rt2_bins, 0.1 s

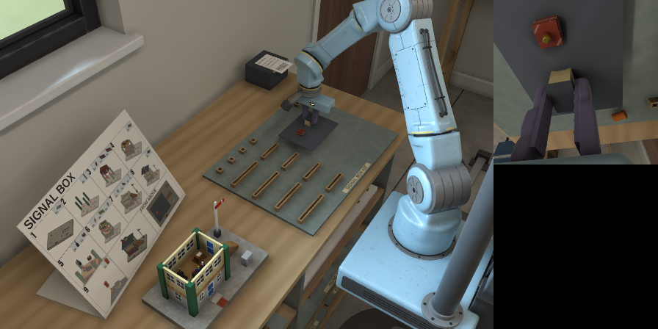R 506 -179 104, 0 0 -100, 100 -2 0, 21. Base. Camera -74 943 1062, 43 -60 -68, -82 -58 0

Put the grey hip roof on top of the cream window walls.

0 126 146 134 128 128 128 209 128 128 128
